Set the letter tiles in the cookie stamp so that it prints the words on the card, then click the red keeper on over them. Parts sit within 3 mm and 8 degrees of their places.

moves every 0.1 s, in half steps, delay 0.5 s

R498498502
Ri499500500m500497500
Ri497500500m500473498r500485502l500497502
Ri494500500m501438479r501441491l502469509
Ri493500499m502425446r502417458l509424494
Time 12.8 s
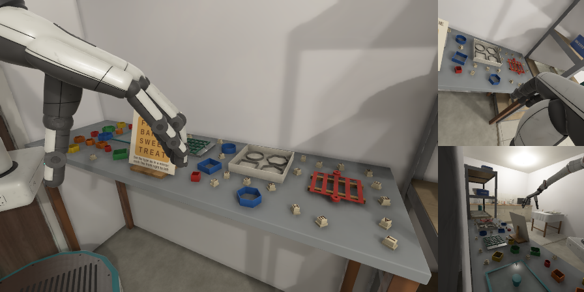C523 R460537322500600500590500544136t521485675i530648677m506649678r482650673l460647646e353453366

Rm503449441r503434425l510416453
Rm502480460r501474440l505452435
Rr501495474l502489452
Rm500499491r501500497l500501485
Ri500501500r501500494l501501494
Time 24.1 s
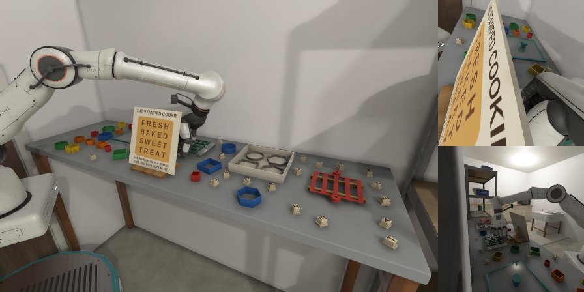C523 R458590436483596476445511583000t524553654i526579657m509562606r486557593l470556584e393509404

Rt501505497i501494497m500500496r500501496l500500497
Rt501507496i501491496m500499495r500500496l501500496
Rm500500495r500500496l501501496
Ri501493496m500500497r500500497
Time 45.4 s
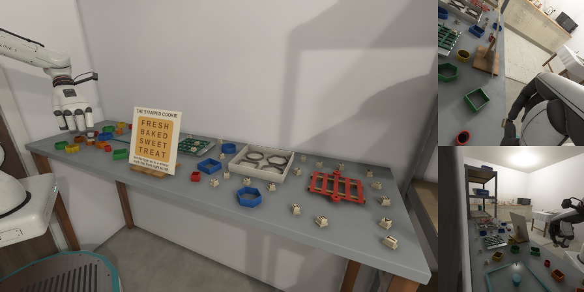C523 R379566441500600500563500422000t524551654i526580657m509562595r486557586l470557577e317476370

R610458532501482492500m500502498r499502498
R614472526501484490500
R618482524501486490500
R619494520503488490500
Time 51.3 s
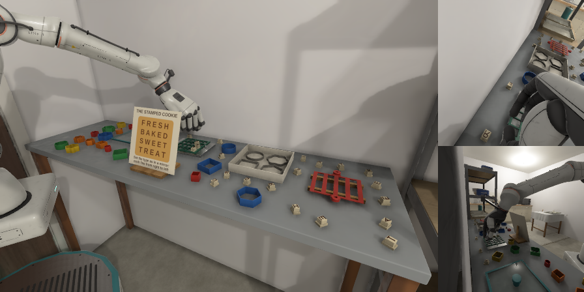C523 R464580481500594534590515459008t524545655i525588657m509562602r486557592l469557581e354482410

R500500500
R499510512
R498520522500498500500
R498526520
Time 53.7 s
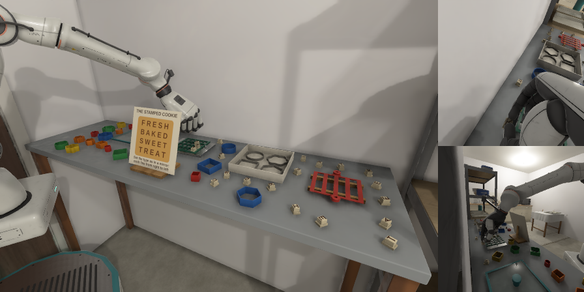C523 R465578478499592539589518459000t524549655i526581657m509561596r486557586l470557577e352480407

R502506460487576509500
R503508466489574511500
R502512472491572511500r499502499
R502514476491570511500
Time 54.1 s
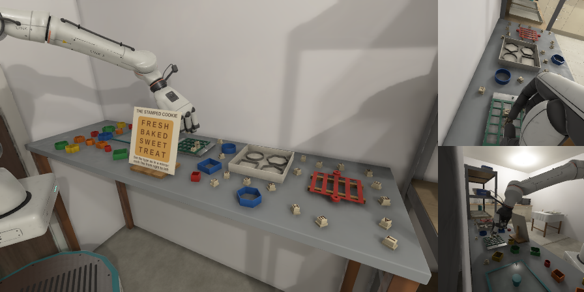C523 R466575461513594530562516424001t524549655i526581657m509562591r486558581l469559573e353481408

R502514480493564511500
R503516486495552510500
R503518490497538508500
R501518492500524504500
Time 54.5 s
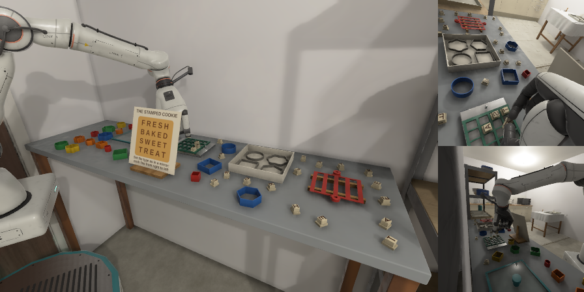C523 R467576452519597515512512401001t524549655i526581657m509564589r486560580l469559572e365490417

R498510496500512502500
hold
hold
hold
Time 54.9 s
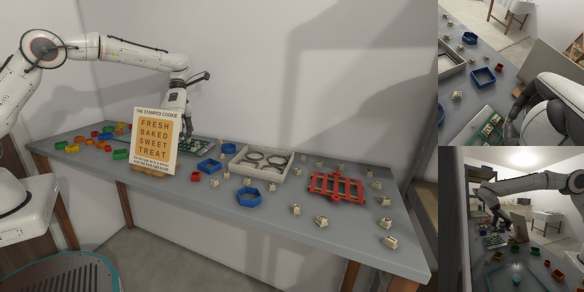C523 R467579448515599503468508405001t524549655i526581657m509564589r485561580l469559572e378501423

R500506498
R502514496500502502500
R500516496
R500512498
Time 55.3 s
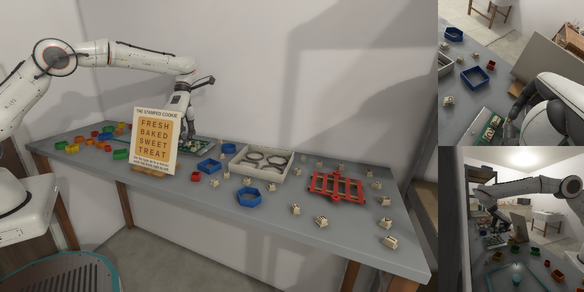C523 R467581447514599502461507408001t524549655i526581657m509564589r485561580l469559572e380503424

R498508500
R500506500
R502502498
R504500498
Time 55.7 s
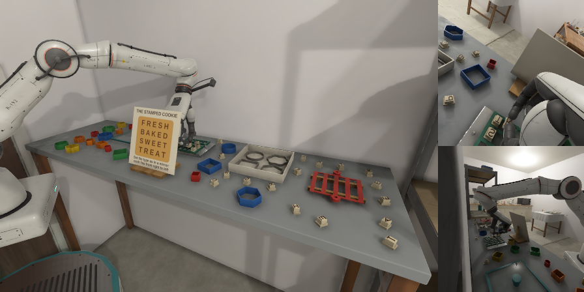C523 R467584447513599501460506409001t524549655i526581657m509564589r485561580l469559572e381504424

R504500498500500498500
R500502500500500496500
R496502498503500488500
R494504497504500482500
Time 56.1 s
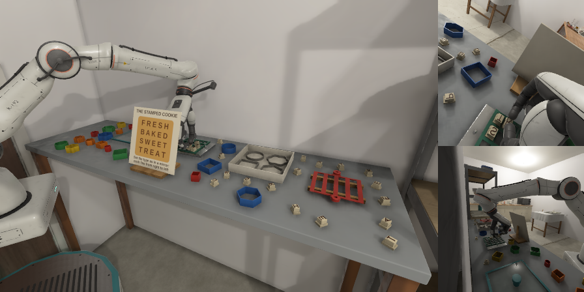C523 R468585447513599501460506409001t524549655i526581657m509564589r485561580l469559572e381505424

R494502499503500486500
hold
hold
hold
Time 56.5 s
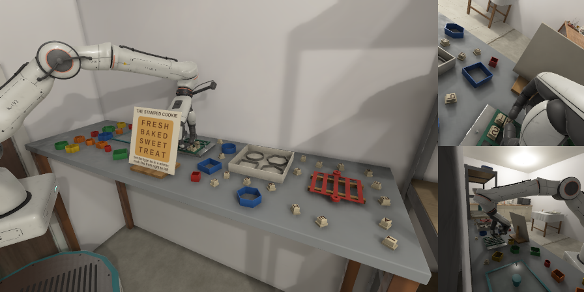C523 R468586447517599502460509409001t524550655i526581657m509564589r485561580l469559572e380503424

R498498498500498500500t501504498i501496498
Rt500500499i500499500
R500496500500498500500t500499500i500501500
R500494500500498500500
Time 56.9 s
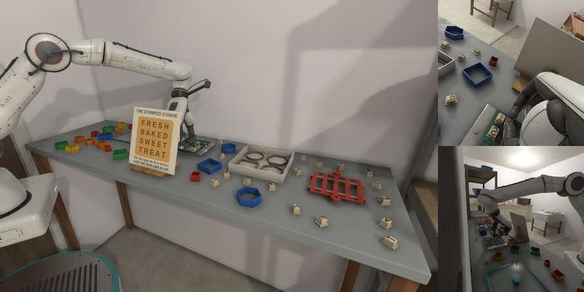C523 R468586447523597503461512409001t524550655i526581657m509564589r485561580l469559572e377500422

R500476500500496500500t500499500i500501500
R502460500500492498500t500497500i499504500m500499503r500499502l500499502
R508460503500470496500t500496500i499506500m500499508r501496505l501498505
R516478505499444494500i499505499m500499508r500497509l502496506
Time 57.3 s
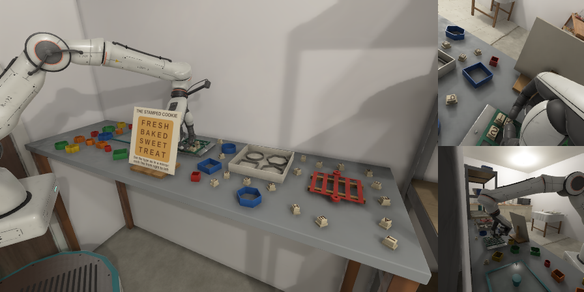C523 R468586447523597503462512408002t524549655i526581657m509564589r485561580l469559572e376499422

R523486510499428494500t500499500i500502499m500500509r500500506l501498507
R529490515501424492500m500500503r500500504
R533492517501424490500m500500503r500500503l500501504
R535494517503422490500m499500503r500500503l500500503
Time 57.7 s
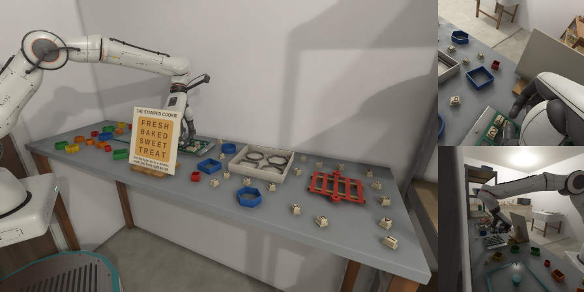C523 R469580448524597506472512405006t524547655i525586657m509563593r486559582l469558575e373496421

R540496520505422492500r500500503
R544496522505424492500m500500503r500500503l501499501
R550500526507426493500m500500503r500499502
R554500531509432493500l501500501
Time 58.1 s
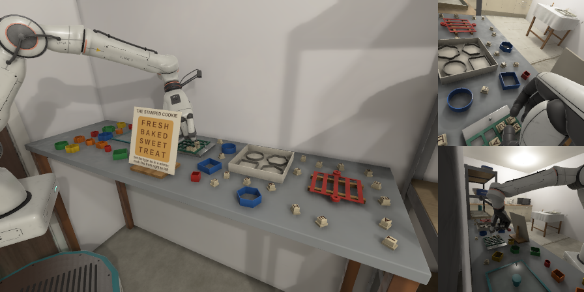C523 R475578452522596518527512405008t524545655i525588657m509562600r486558590l469556582e364488415

R559504533507452495500
R561506533505472494500
R548516526502488496500
R529518517
